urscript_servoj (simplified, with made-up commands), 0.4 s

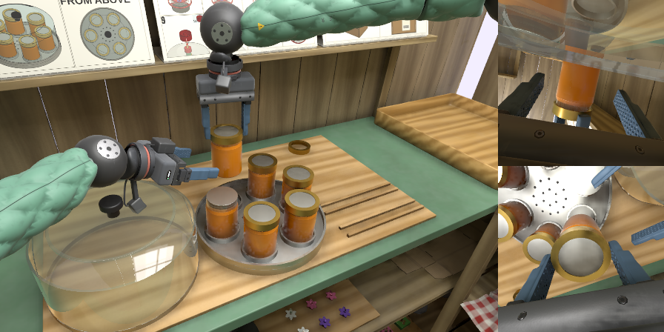R joints 124 15 -116 87 -57 78 73, 797 70 228, 0 -1 -100, 21 98 -1, 71. L joints 96 59 -95 110 140 -32 126, 778 143 176, 23 -90 -37, 97 25 0, 92. Torso joints 497. Base. Camera 191 332 559, 75 -39 -54, -45 -89 3
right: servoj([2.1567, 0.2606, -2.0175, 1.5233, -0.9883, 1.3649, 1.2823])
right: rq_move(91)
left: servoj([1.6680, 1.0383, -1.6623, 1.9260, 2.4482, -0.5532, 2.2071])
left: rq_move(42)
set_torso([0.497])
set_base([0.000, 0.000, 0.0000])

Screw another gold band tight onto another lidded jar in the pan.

right: servoj([2.0699, 0.2947, -1.8884, 1.5275, -1.0948, 1.4485, 0.4078])
right: rq_move(121)
left: servoj([1.6860, 0.9527, -1.6971, 1.9072, 2.4197, -0.4880, 2.2515])
set_base([0.000, 0.000, -0.0001])
